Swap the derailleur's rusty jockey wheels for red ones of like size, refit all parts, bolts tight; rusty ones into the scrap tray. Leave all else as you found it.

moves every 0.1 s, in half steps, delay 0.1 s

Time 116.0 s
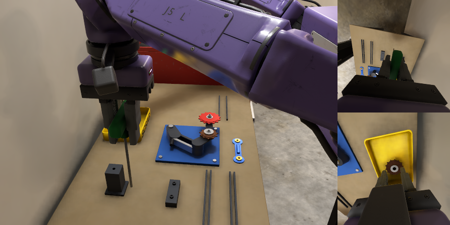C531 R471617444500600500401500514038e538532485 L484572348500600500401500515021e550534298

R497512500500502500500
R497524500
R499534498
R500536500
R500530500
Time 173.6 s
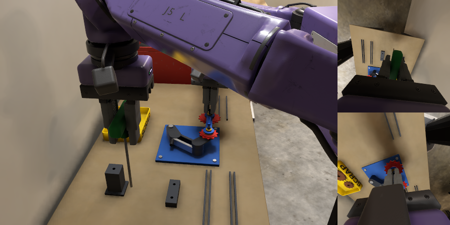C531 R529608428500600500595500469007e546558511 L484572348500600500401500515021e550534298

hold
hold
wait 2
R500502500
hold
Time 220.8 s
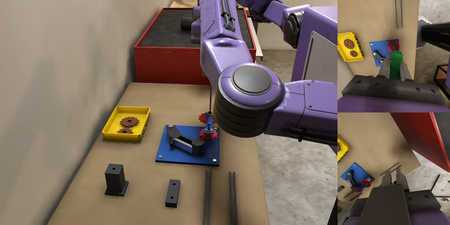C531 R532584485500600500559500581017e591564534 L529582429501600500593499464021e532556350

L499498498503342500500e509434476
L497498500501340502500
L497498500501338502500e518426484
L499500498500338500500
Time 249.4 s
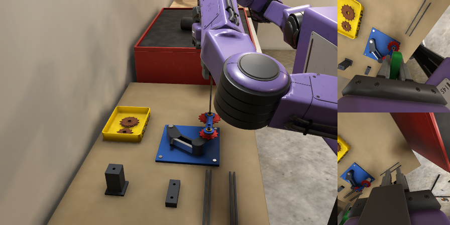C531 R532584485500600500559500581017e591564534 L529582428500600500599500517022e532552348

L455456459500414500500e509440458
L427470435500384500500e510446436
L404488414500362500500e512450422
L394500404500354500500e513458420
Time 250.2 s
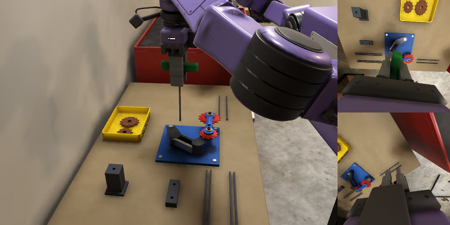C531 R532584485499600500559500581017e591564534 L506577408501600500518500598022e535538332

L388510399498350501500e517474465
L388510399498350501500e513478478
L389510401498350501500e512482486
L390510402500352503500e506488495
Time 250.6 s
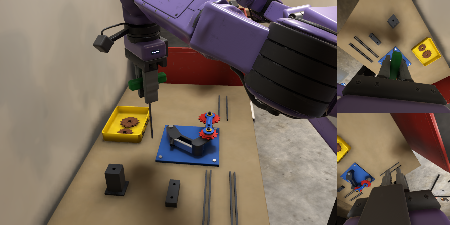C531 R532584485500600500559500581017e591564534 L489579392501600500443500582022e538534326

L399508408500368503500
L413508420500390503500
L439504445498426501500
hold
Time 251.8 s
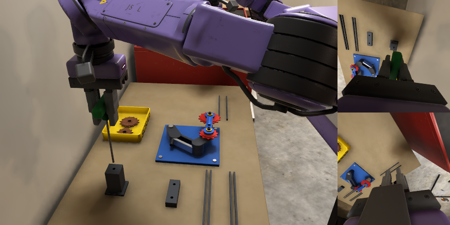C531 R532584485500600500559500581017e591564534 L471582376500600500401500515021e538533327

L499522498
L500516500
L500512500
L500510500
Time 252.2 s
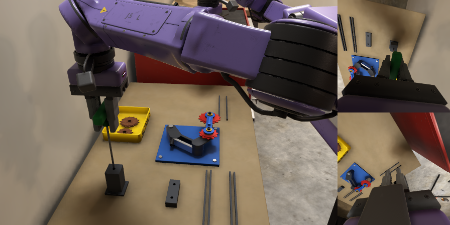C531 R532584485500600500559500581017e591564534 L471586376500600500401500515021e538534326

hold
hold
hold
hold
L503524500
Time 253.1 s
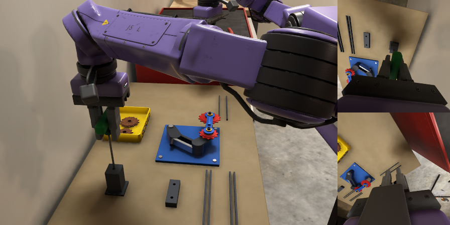C531 R532584485499600500559500581017e591564534 L471592376500600500401500515021e537537324

L500534500500500500524
hold
hold
L500502500
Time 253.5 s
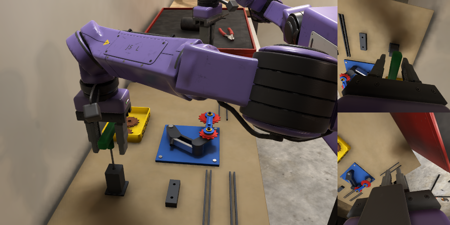C531 R532584485500600500559500581017e591564534 L471599376500600500401500515045e536540324

hold
hold
hold
hold
R500500500500500500540 L500488500
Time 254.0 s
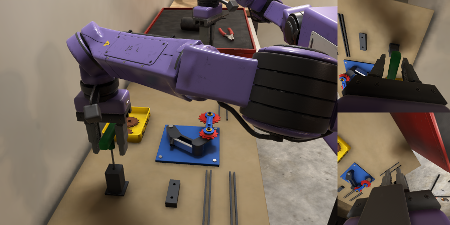C531 R532584485500600500559500581017e591564534 L471599376500600500401500515045e536540324

R500500500500500500540 L500472500
R500500500500500500540 L500444500
R500500500500500500540 L503420500
R502500499500500500532 L509400498
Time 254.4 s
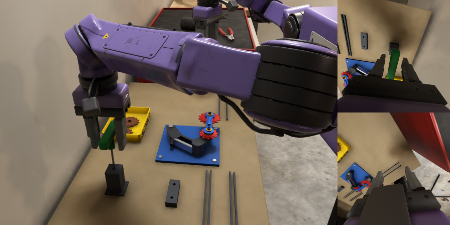C531 R532584485500600500559500581077e591564534 L471595376500600500401500515045e536538324

L520392497500500500540e522454499
L551408492500500500540e530452470
L579434486500500500537e540454443
L585468487e540464436
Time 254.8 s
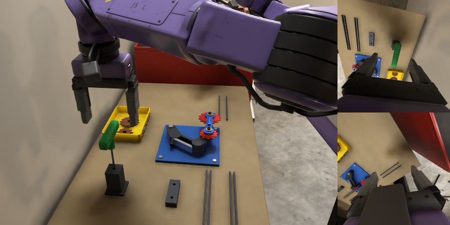C531 R532584485500600500559500581094e591564534 L474580376500600500401500515094e539532324

L573494488e531478445
L547506493e518492464
R498500501
hold
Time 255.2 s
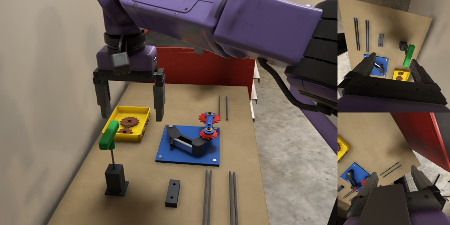C531 R533584485500600500559500581094e591564534 L485578374500600500401500515094e544527315

hold
hold
hold
hold
hold
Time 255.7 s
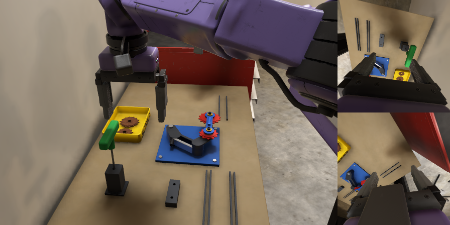C531 R532584485500600500559500581094e591564534 L486578374500600500401500515094e545527315

hold
hold
hold
hold
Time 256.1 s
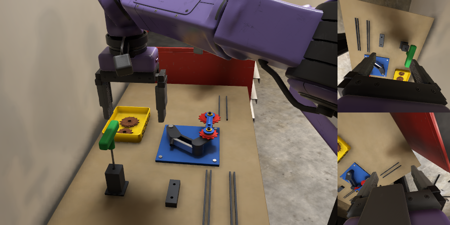C531 R532584485500600500559500581094e591564534 L486578374500600500401500515094e545527315

hold
hold
hold
hold
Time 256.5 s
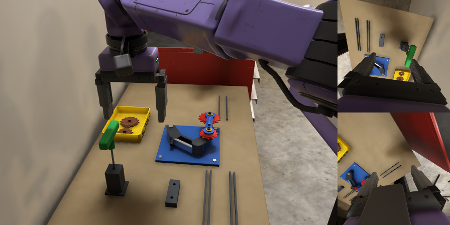C531 R532584485500600500559500581094e591564534 L486578374500600500401500515094e545527315

done
